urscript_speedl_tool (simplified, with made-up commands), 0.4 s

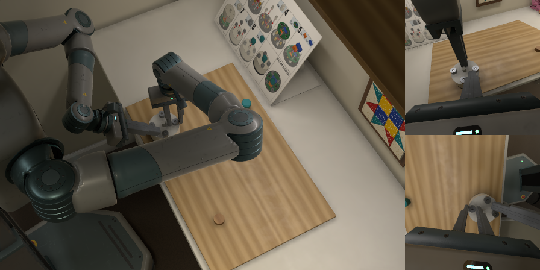R -123 1460 936, 0 100 0, -96 0 -27, 25. L -182 1461 896, 77 61 19, 24 0 -97, 0. Base. Camera 1534, -2 86 52, 100 2 0

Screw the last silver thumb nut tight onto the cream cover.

right: speedl(in_tool([0.000, 0.001, 0.002, 0.00, 0.00, -0.01]), a=5)
right: rq_move(227)
left: speedl(in_tool([0.000, 0.000, 0.000, 0.00, 0.00, 0.00]), a=5)
left: rq_move(255)
set_base([0.000, 0.000, 0.000])
